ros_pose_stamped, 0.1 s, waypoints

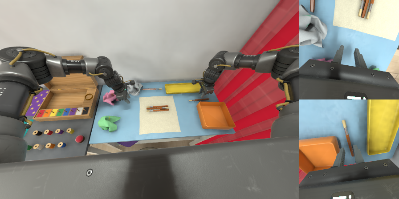R 523 -429 86, 0 -13 -99, 100 1 0, 27. L 512 110 101, -1 -22 -97, -100 2 0, 33. Base. Head -5 57. Camera 120 -6 689, 54 -5 -84, -9 -100 0
right_pose: {position: {x: 0.5226, y: -0.4294, z: 0.0864}, orientation: {x: 0.701, y: 0.710, z: -0.045, w: 0.045}}
right_gripper: {position: 0.0272}
left_pose: {position: {x: 0.5122, y: 0.1099, z: 0.1010}, orientation: {x: 0.694, y: -0.711, z: 0.078, w: 0.082}}
left_gripper: {position: 0.0329}
base: {forward: 0.0000, left: 0.0000, turn_left: 0.000}
head: {pan: -0.086, tilt: 0.995}

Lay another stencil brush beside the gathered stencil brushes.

right_pose: {position: {x: 0.5227, y: -0.4389, z: 0.0780}, orientation: {x: 0.701, y: 0.710, z: -0.050, w: 0.048}}
left_pose: {position: {x: 0.5125, y: 0.1101, z: 0.1008}, orientation: {x: 0.693, y: -0.712, z: 0.079, w: 0.081}}
base: {forward: 0.0003, left: 0.0000, turn_left: 0.000}
head: {pan: -0.083, tilt: 0.996}
